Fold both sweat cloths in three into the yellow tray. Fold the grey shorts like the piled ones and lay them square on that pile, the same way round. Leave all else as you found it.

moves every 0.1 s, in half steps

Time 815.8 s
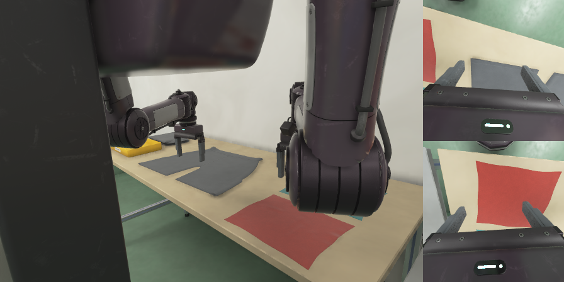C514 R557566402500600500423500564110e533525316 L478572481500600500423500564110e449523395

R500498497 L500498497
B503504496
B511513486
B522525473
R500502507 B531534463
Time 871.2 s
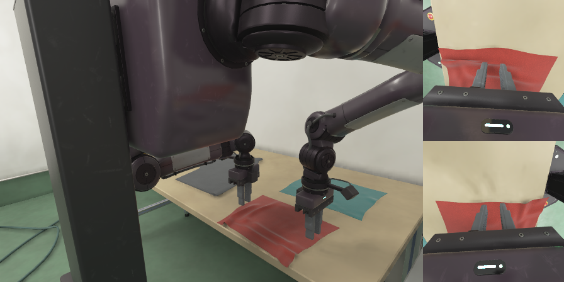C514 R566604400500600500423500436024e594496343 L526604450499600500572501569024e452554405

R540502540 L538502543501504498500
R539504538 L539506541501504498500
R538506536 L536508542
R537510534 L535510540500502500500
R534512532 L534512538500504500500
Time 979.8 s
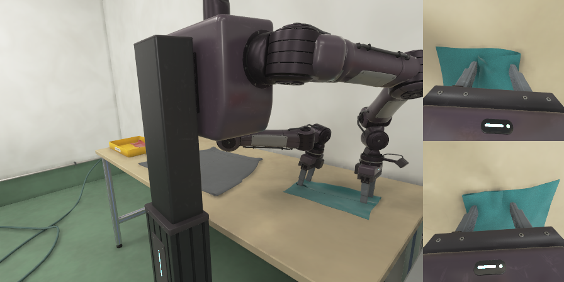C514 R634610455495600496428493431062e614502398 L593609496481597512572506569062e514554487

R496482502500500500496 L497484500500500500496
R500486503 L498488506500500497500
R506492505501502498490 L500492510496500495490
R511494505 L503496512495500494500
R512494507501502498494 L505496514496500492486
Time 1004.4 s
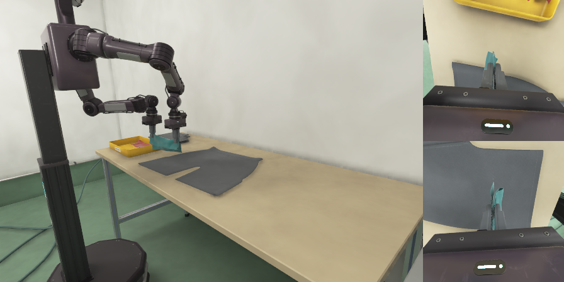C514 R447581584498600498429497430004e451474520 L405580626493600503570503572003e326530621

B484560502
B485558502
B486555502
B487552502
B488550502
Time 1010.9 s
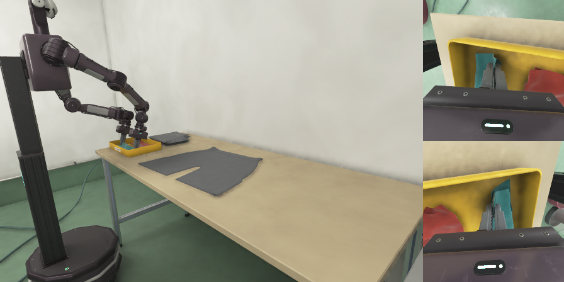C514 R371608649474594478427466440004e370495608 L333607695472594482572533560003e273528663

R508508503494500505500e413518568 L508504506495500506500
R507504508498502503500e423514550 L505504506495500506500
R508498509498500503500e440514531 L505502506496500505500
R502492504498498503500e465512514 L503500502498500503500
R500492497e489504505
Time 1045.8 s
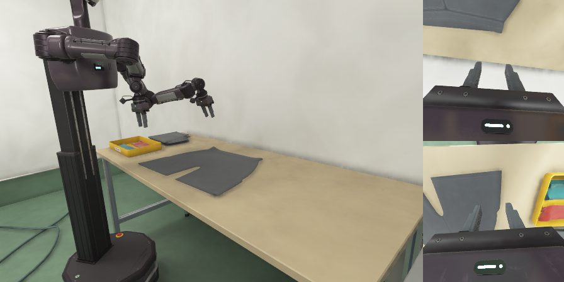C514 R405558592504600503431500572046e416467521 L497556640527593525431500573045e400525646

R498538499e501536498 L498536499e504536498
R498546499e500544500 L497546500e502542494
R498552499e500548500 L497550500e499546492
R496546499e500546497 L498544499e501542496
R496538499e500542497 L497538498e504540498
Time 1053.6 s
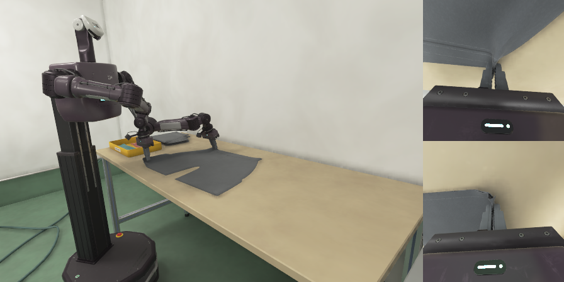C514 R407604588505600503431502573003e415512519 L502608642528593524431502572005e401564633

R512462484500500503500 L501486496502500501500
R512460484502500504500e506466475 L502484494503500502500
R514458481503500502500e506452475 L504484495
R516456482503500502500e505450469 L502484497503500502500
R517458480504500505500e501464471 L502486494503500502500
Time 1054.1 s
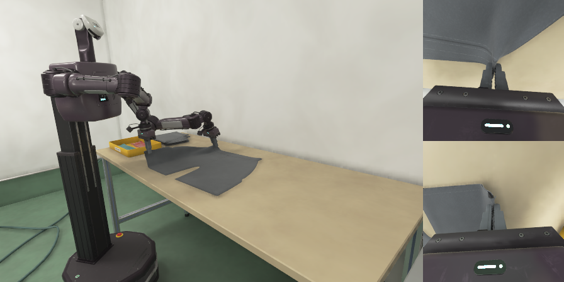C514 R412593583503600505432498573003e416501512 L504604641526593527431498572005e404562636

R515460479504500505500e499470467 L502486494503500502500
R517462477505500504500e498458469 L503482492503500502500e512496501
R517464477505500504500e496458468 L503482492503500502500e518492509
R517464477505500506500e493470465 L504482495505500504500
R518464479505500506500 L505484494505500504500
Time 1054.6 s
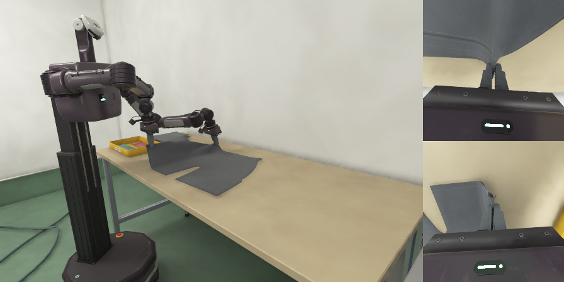C514 R417583577498600510432491573003e415492502 L505600639523593530431494572005e407560639

R518466479506500505500 L505484494503500502500
R517468477508500506500 L503484492503500502500
R517470477507500508500 L503484492505500504500
R517472477507500508500 L503484492504500505500
R518474479505500506500 L504484495502500504500
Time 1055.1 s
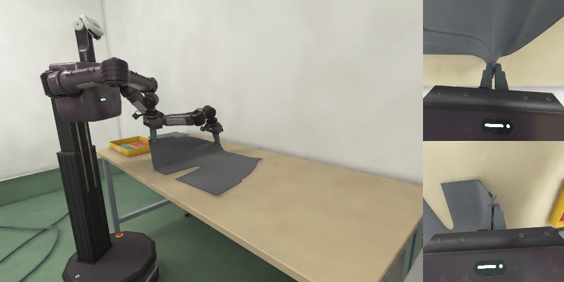C514 R422575572492598516433483572003e412489491 L507597637520592533431490572005e412557640

R517476480505500506500 L502488494503500502500
R514478481506500505500 L504488495505500504500
R513480482506500505500 L502488494
R512482484506500505500 L502486494503500502500
R507488488
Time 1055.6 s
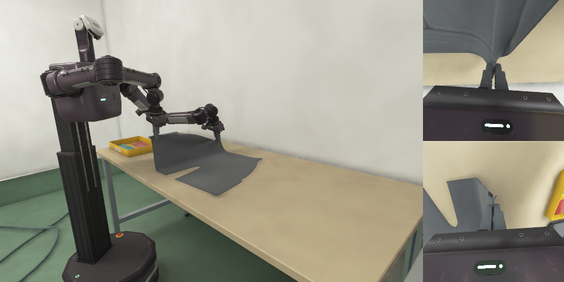C514 R427569567487597522434475571003e409487485 L508594636517592536431485571005e416554641

R502494494502500501500
hold
R496498499 L498496499
hold
hold
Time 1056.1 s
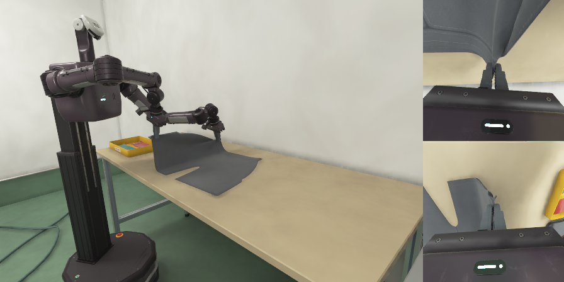C514 R427569567487597522434475571003e409487484 L508594636517592536431485571005e416554641

hold
hold
hold
hold
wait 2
B504498500
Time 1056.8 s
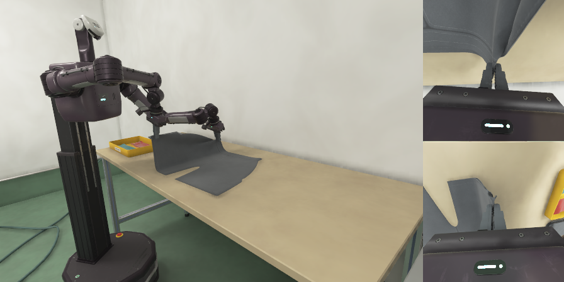C514 R427569567487597522434475571003e409487484 L508594636517592536431485571005e416554641

B511493500
B520488500
B527484500
B534480500
B539477500
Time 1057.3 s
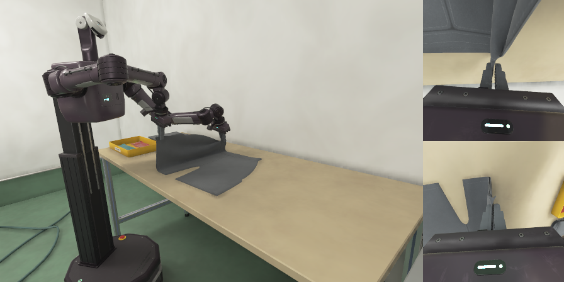C514 R435569559487597522434475571003e418487474 L516594628517592536431485571005e426553630

B543475500
B545473500
B546472501
B545473501
B544474500
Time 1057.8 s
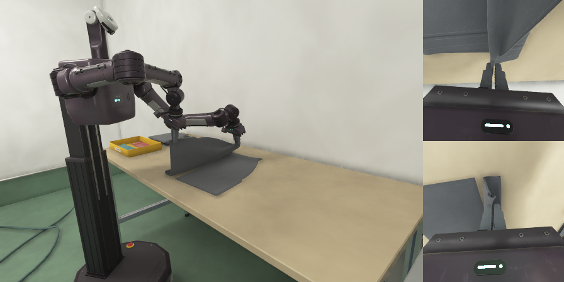C514 R456569536487597522434475570003e438487454 L538594606517592536431485571005e445554610

B540476500
B535479500
B530483500
B523487500
B515491500
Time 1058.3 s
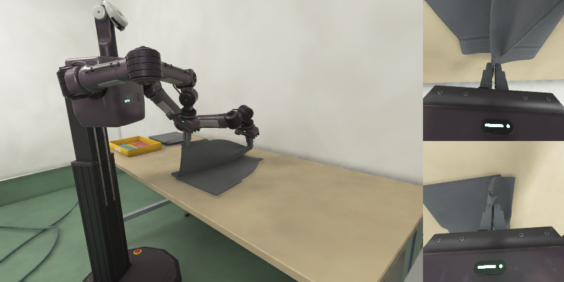C514 R471569521487597522434475570003e453487438 L553594590517592536431485571005e460554595

R496498502 B507495500
hold
hold
hold
hold
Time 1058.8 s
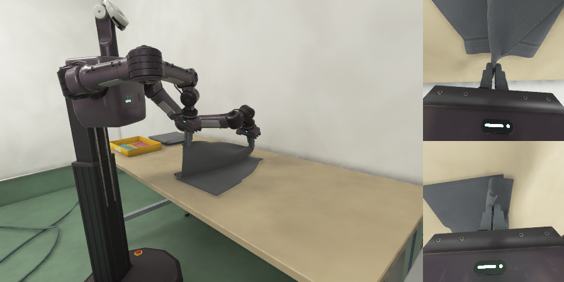C514 R472569520487597522433475570003e455487437 L553593589517592536431485571005e461554593

hold
hold
hold
hold
hold
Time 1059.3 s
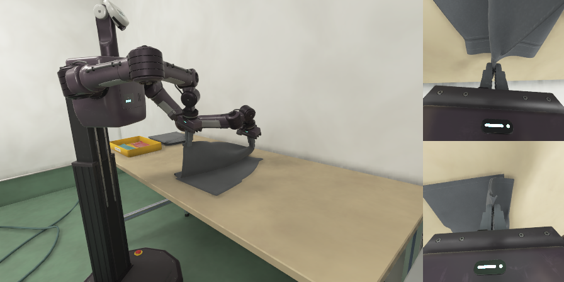C514 R473569519487597522434475570003e455487437 L554594589517592536431485571005e462554593

hold
hold
hold
R504500491502500501500 L497498498502502501500
R511504485500498503500
R514506481502498504500 L500498497503500502500
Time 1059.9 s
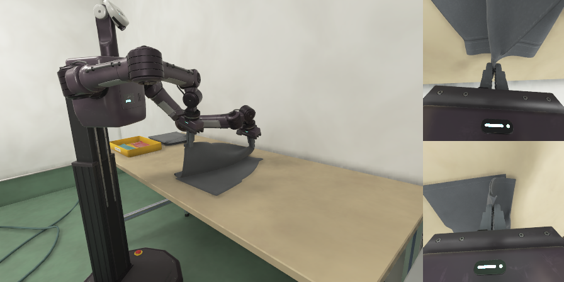C514 R474570518486596522433474570003e454487436 L554594589516592536432484572005e462554593

R514506481505500504500 L501498498505500504500
R518508479505500504500 L500500497505500504500
R519512477503500502500 L500500497505500504500
R519514477505500504500 L500500497505500504500
R521514475505500504500 L498502499505500504500
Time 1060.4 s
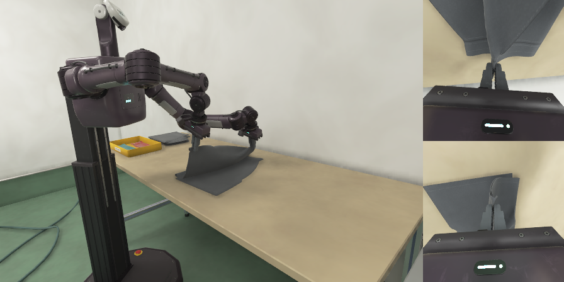C514 R480573512482595527434468568003e453490433 L554595588513591540433478570005e464552592

R522516474504500505500 L500504497506500505500
R522520474505500506500 L501504496505500506500
R522522474506500505500 L501504496505500506500
R522522474506500505500 L500504497506500505500
R521524475506500505500 L500504497508500506500
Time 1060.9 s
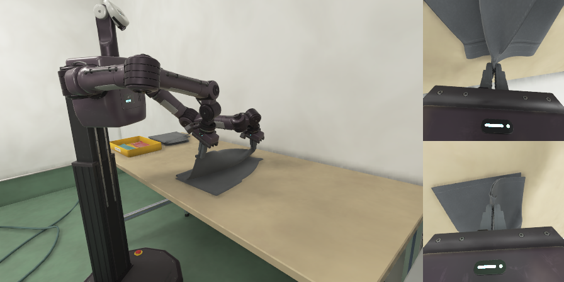C514 R487579505477592532436461566003e452493432 L555597588508589546434470569005e467549590

R520526480505500504500 L500506497507500508500
R518526479504500505500 L500506497507500508500
R518528479505500506500 L500506497508502506500
R518530479506502505500 L500506497508502506500
R517532480506500505500 L500508497507500508500
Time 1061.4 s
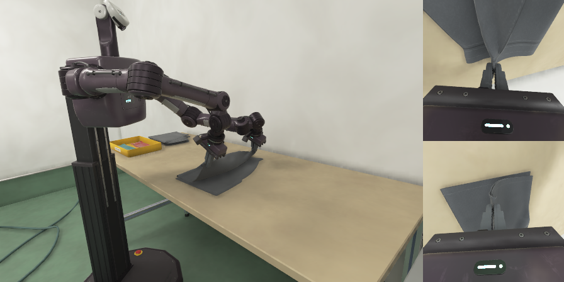C514 R492587500473589536438455565003e454497433 L556599587503586551437462567005e471547587

R516534482506500505500 L500508497507500508500
R515536483505500504500e511514525 L500508497510500507500
R511536485505500504500 L500510497510500507500
R511534485504500505500 L500510497507500508500
R509536487504500505500 L498510499507500508500
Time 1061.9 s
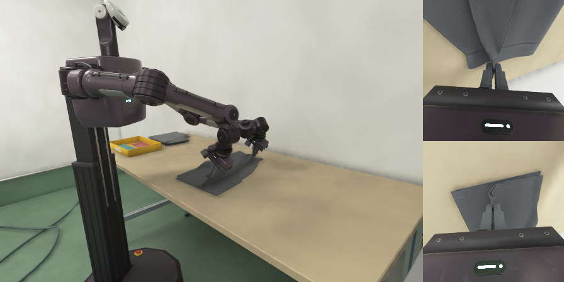C514 R497597495468586540440449562003e456502439 L557603586496582558440452564005e475543580

R509536487505500504500 L498510499508500506500
R508532489505500504500 L498508499506500505500
R506530492505500504500 L498506499506500505500
R505528494503500502500 L497506500506500505500
R502524494 L497504498505500504500
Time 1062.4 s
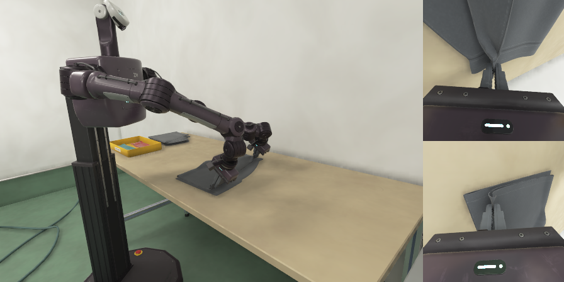C514 R500607493465583544442444560003e458509448 L558606586491577563442444560005e479538572

R501512496502502501500
hold
R496498499500500500500 L493496502500502500500
hold
hold
hold
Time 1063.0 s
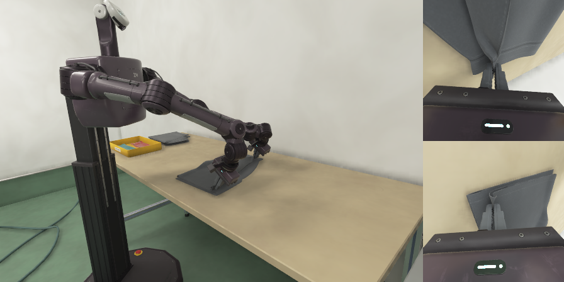C514 R501608492465583544443444560003e458510450 L558607586491577563443444560005e479537570

hold
R493498500 L492494501
L489492502
R493498500
hold
L494496501
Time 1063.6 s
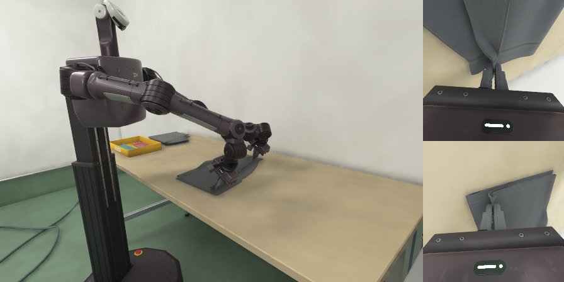C514 R500608492465583544443444560003e458510449 L557606586491577563443444560005e479538571

hold
hold
hold
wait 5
R496498499502500501500
R494496498507500508500
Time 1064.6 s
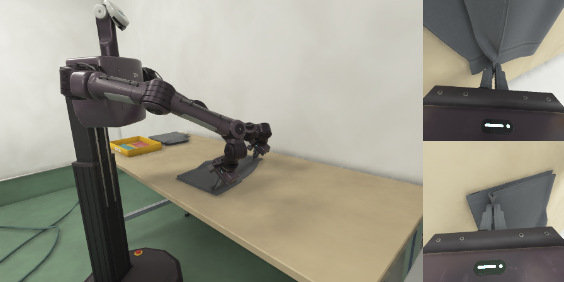C514 R500608492464582545444442559003e458510450 L557606586491577563443444560005e479538571

R494496498512500511500
R497494500515500513500
R496492499515500513510
R492488504508500509508
R489488505503500502519
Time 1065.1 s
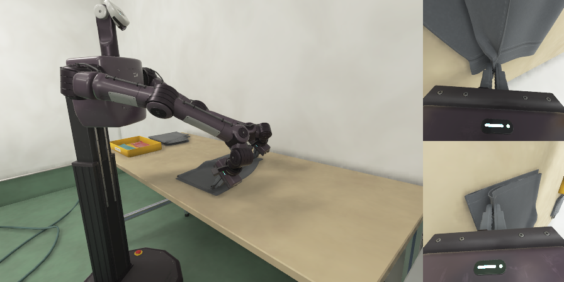C514 R500606493456572553450431552003e459514459 L557606586491577563443444560005e479538571

R486490505
R488490503
R490492503
R494496501
R502498491
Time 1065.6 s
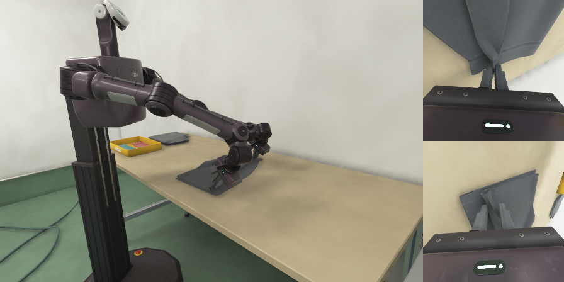C514 R499605494456572554450431552022e459513457 L557606586491577563443444560005e479538571

R510496483
R517492477
R519488474
R519482474e501502506
R520474473e502486487
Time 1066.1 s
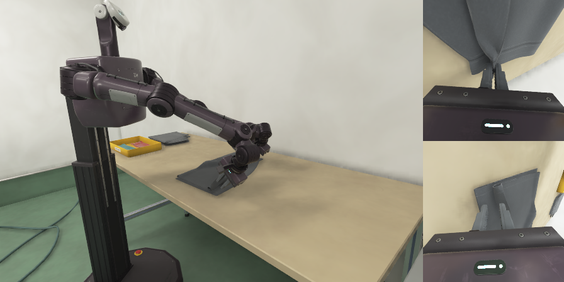C514 R505603488456572553450431552022e460513460 L557606586491577563443444560005e479538571

R516460475e504472478
R510448480e505462476
R500438493
R494436501
R493458502
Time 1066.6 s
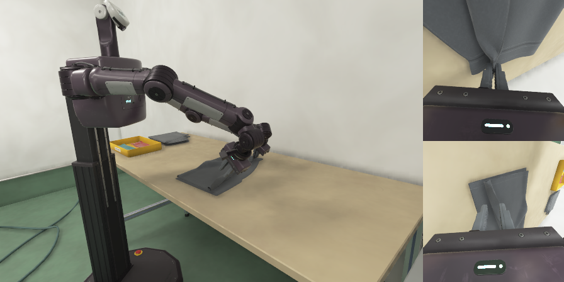C514 R508589484456572553450431552022e460500453 L557606586491577563443444560005e479538572

hold
hold
hold
hold
hold
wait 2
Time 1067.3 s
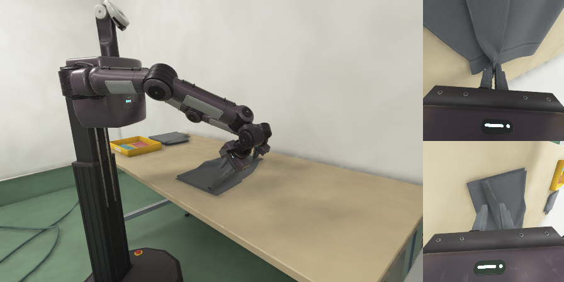C514 R508588484456572553450431552022e460499452 L557606586491577563443444560005e479538572

L494496501500500500510
L494496501500500500507
L493496500
hold
L493494502500500500510
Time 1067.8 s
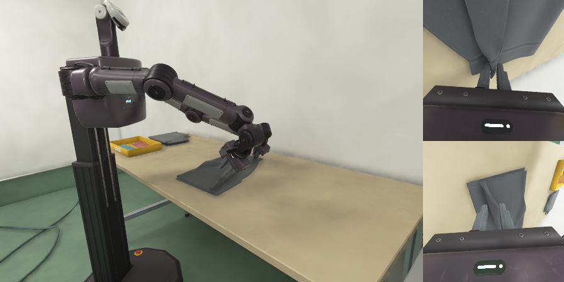C514 R508588484456572553450431552022e460499452 L557606586491577563443444560012e479538572

L492490504498500496500
R493498500498500499500 L490488503493500492500
R488500506494500495500 L497490498492498491500
R482498511492500491497 L507492488492498491500
R481498513490500490500 L511492481492500491500
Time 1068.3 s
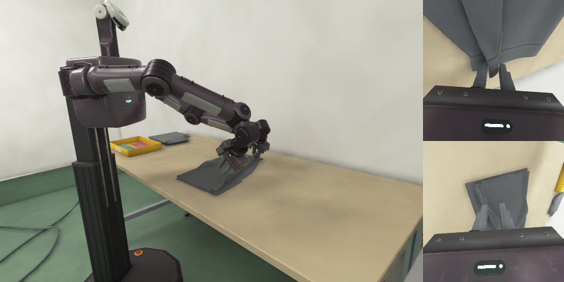C514 R506588486459577550447436555022e460496450 L558605585496581558439452563022e476541576

R480500510488500489500 L513492479492500491500
R480500510488500489500 L510492483492500491500
R482500511488500489500 L507492483492500491500
R483500513488500489500 L506488482492500491500
R482500514489500487497 L507482480490500493500
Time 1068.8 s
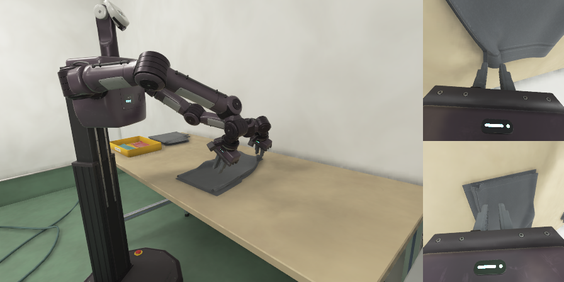C514 R502588490468586540441449562016e457491442 L562603580502586551436462567022e476542575

R483502510488500486500 L504476481490500493500
R483502510487500488500 L501472481489500492500
R485502511488500489500 L496474485488498493500
R485502511488500489500 L491476488489498495500
R485504511488500489500 L483478490489500492500
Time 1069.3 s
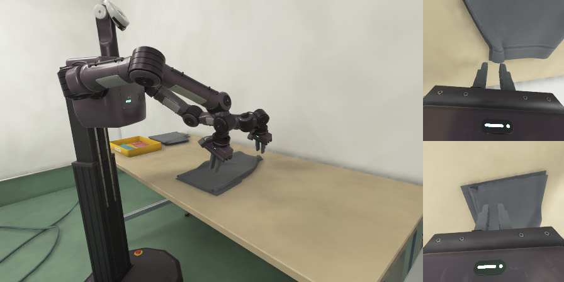C514 R499589492477592531436462567016e455488437 L562597576507590542434473570022e474545578

R486504509488500489500 L474480488488500493496
R486504509488500486500 L467480488488498493500
R487504511488500486500 L459482488488498493493
R486504509487500488500 L455484487488500493500
R486506509487500488500 L455486487486500495500
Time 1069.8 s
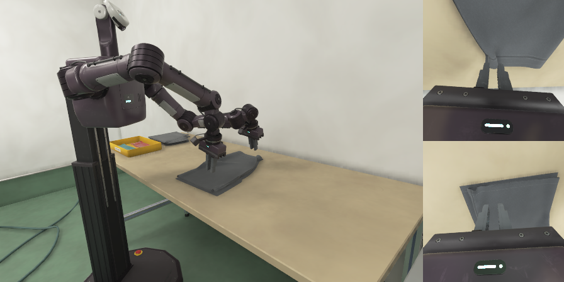C514 R495591496490598518432480571016e455486437 L552592572514595529432488572015e465552587

R486508509486500485500 L457490488486498495500
R487510508485500484500 L457494488488498493500
R487510508483500483500 L457500488486500492500
R487512508483500483500 L454508488485500494500
R487514511483500485500 L451512489483500493500
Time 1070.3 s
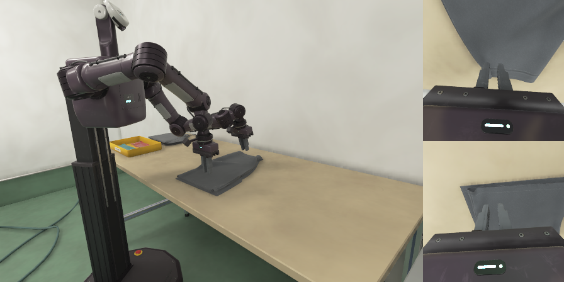C514 R493594498505600503431501572016e456485442 L540592569520597516431503573015e454560591

R488516509485500487500 L451516489483500493500
R488518506487500488500 L453522490485500494500
R489518505488500489500 L457524491486500495500
R493518502492500491500 L465522494491500496500
R494516501495500494500 L475520497494500498500
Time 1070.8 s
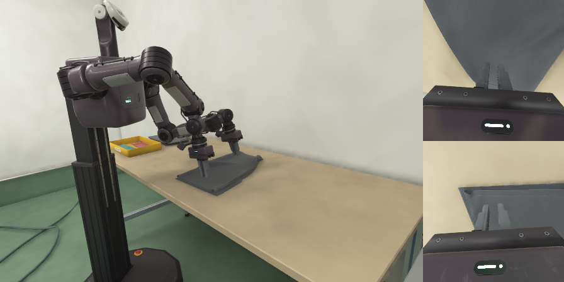C514 R491599500514599492432515571016e459487449 L530598568525597503432515572015e438567588

R497510500 L487512498
R497502500 L494504498498500499500
hold
L498498499
L498498499
hold
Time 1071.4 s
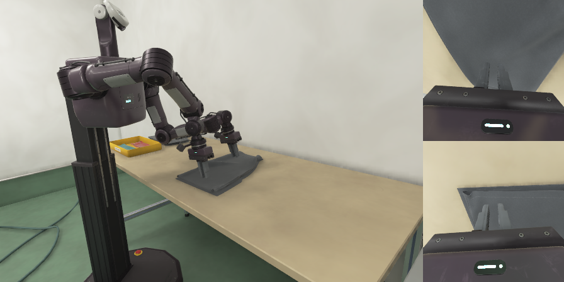C514 R490600501515598491432517571016e460488450 L529600568526597502432517571015e435568585

L500500497
R501498498 L501500496
Re501496506 L501500496
L500498497
hold
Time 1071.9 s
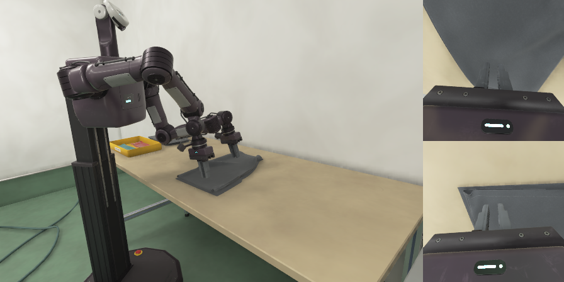C514 R491600501515598491432517571016e460487451 L529600567525597502432517571015e435568585

hold
hold
R497492498e500494500 L498490499e511488498
R497478498e500480500 L498476499e511474498
R498462499e500466500 L497462500e506462499
R497452500e498458499 L496452499e506458502
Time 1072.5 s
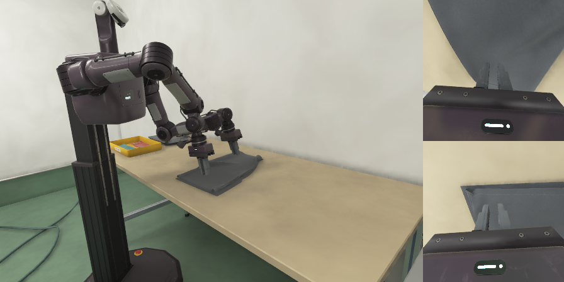C514 R491596500515598491432517571016e459482451 L529595567526597502432517571015e436564586

R496448499e500456497 L497448498e508456506
R497456498e500460500 L497454498e507458500
R498462499e502464501 L498460499e504460495
R498462499e502464501 L498462499e502460494
R498460499e500462500 L497458500e502460497
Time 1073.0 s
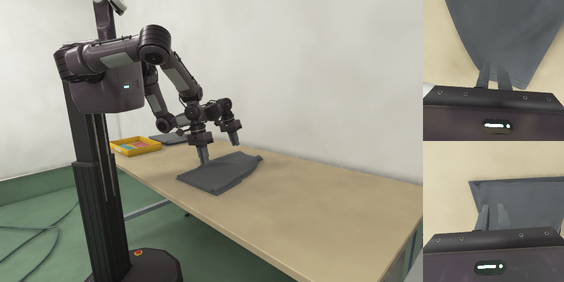C514 R491584500515598491432517571016e459471451 L529583567526597502432517571015e437552586

R497460500e500462500 L497458500e502460497
R496460499e500464500 L497460498e504460495
R497460498e500464500 L497462498e502460494
R498468499e500468503 L498468499e499462487
R498484499e502480504 L498482499e498474486
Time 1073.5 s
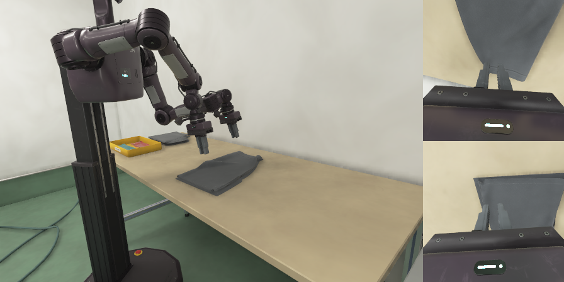C514 R491573500515598491432517571016e459460451 L529573567526597502432517571015e436542586

Le502490491
hold
hold
hold
hold
